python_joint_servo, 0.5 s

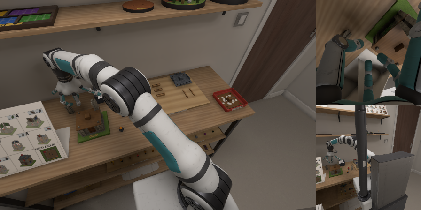R joints -35 45 59 4 69 -134, 636 422 155, 6 13 -99, -97 22 -3, 39, tips 0 -28 147, 113 -37 129, 16 22 147, -16 22 146, -112 -37 130. Torso joints 624. Base. Head -18 49. Camera 16 165 716, 62 -20 -76, -30 -95 0
arm.servo_j([-0.606, 0.786, 1.022, 0.074, 1.207, -2.337])
arm.gripper.move(0.039)
arm.move_thumb(0.000, -0.028, 0.147)
arm.move_index(0.113, -0.037, 0.129)
arm.move_middle(0.016, 0.022, 0.147)
arm.move_ring(-0.016, 0.022, 0.146)
arm.move_little(-0.112, -0.037, 0.130)
torso.move(0.624)
base.move(0.000, 0.000, 0.000)
head.move(-0.309, 0.862)

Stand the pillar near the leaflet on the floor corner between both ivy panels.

arm.servo_j([-0.627, 1.072, 0.656, 0.146, 1.146, -2.101])
arm.move_thumb(0.000, -0.028, 0.146)
arm.move_index(0.113, -0.037, 0.130)
arm.move_middle(0.016, 0.023, 0.147)
arm.move_ring(-0.016, 0.023, 0.146)
head.move(-0.306, 0.861)
